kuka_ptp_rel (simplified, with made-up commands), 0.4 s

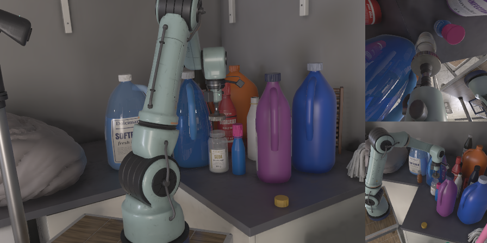R joints 30 16 41 108 -12 60 -122, 742 -94 208, 0 1 -100, -67 -74 0, 0. Camera -470 -450 496, 90 36 -23, 36 -93 -7

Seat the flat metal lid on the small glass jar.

PTP_REL {A1 -0.63, A2 1.04, A3 -0.46, A4 1.47, A5 -0.96, A6 -2.26, A7 0.95}
